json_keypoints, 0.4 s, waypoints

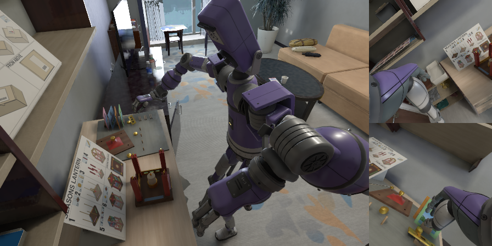R 514 -471 108, 62 17 -77, 74 20 64, 14, tips 15 32 125, 24 61 126, 6 61 126, -10 40 66. L 300 500 463, 0 0 -100, -100 0 0, 96, tips 15 12 123, 21 -106 124, 4 -106 125, -13 -107 122. Base. Camera 414 689 893, -15 -76 -63, -97 23 -4
{"right": {"points": [440.0, -491.3, 199.8, 501.3, -474.1, 96.7, 526.6, -467.4, 118.5], "thumb": [14.8, 31.9, 124.7], "index": [24.1, 61.0, 125.8], "middle": [6.3, 60.9, 125.7], "ring": [-10.0, 40.2, 66.1]}, "left": {"points": [299.8, 499.6, 582.9, 242.1, 500.0, 462.8, 358.1, 499.9, 463.1], "thumb": [15.0, 12.0, 123.1], "index": [21.1, -105.7, 124.2], "middle": [4.0, -106.2, 125.3], "ring": [-12.5, -106.9, 121.5]}, "base": [0.0, 0.0, 0.000]}

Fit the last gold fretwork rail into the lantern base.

{"right": {"points": [436.3, -482.8, 153.2, 501.1, -470.9, 51.4, 526.5, -465.5, 74.0], "thumb": [14.8, 31.8, 124.7], "index": [23.6, 61.0, 125.8], "ring": [-10.0, 40.2, 66.2]}, "left": {"points": [300.1, 499.8, 582.6, 242.3, 500.1, 462.5, 358.3, 500.0, 462.7]}}
